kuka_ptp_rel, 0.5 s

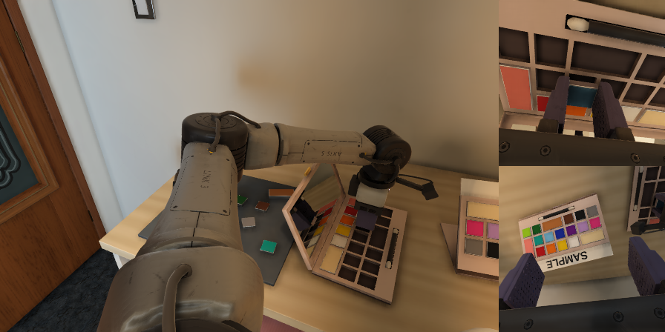R joints 111 22 -92 91 -70 96 -110, 515 -51 1088, 0 0 -100, 0 100 0, 94. L joints 84 33 -96 88 -94 80 -39, 577 166 820, 0 0 -100, -100 8 0, 29. Torso joints 469. Base. Camera 11 182 1290, 76 36 -54, 41 -91 -3

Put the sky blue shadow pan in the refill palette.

L: PTP_REL {A1 -1.10, A2 -0.26, A3 -0.37, A4 -0.64, A5 -0.81, A6 -1.02, A7 -0.19}
L: GRIP(0.9)
